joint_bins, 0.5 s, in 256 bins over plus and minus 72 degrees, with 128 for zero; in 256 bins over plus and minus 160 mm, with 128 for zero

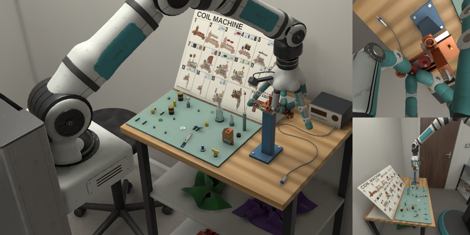R joints 15 48 79 0 52 -21, 675 -164 188, 0 0 -100, 100 10 0, 12, tips 0 -14 132, 97 -31 142, 8 12 132, -8 11 132, -97 -31 142. Torso joints 789. Base. Camera -444 -944 1162, 54 60 -59, 71 -70 -6

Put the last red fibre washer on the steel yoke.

128 128 128 128 128 128 25 128 124 130 128 128 128 130 131 130 126 132 130 131 129 129 128 128 128 128
